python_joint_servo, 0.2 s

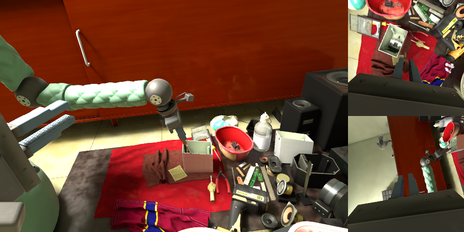R joints -9 5 15 123 89 -72 26, 590 -212 598, 51 86 0, 0 0 -100, 14. L joints 13 7 -17 84 1 -78 19, 775 174 245, 31 7 -95, 5 -100 -6, 16. Torso joints 410. Camera 756 -497 749, -1 85 -52, 99 -6 -10
right.servo_j([-0.152, 0.080, 0.264, 2.144, 1.546, -1.264, 0.461])
right.gripper.move(0.014)
left.servo_j([0.229, 0.117, -0.302, 1.465, 0.014, -1.366, 0.340])
left.gripper.move(0.016)
torso.move(0.410)

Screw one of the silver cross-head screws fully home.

left.servo_j([0.231, 0.016, -0.147, 1.441, -0.058, -1.410, 0.646])
left.gripper.move(0.006)
